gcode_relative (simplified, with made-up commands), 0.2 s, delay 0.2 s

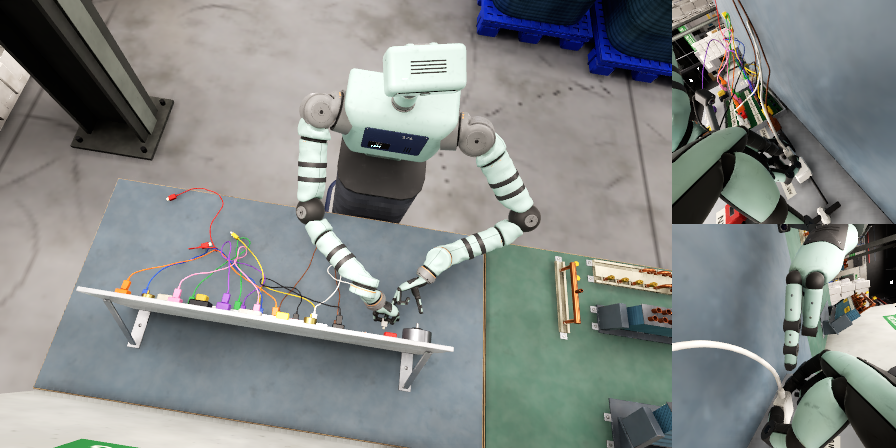R 607 74 60, 50 0 -87, 0 100 0, 6, tips 15 26 91, 15 52 92, 5 38 53. L 558 136 80, 94 8 -34, -8 100 0, 61, tips 13 10 103, 13 -89 104, 5 -37 62. Base. Camera 764 -136 1290, -36 0 -93, -15 99 6

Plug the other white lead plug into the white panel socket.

T1 G91 G1 X0.0 Y0.0 Z0.0 A0.0 B0.0 C0.0 S0.0
T2 G91 G1 X1.9 Y-0.7 Z-0.5 A0.0 B0.0 C0.0 S60.5
